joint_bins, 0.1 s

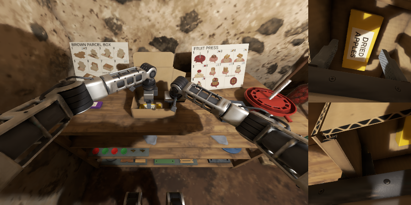R joints 55 21 -63 79 40 -81 49, 565 -110 823, 36 0 -93, 0 100 0, 9. L joints 75 6 -83 55 75 -86 -41, 539 26 848, 0 0 -100, 100 0 0, 80. Torso joints 405. Base. Head 0 45. Camera 121 0 1280, 71 0 -71, 0 -100 0

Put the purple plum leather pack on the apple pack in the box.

128 128 128 128 128 128 128 10 134 133 131 136 132 120 131 185 129 128 128 128 128 128
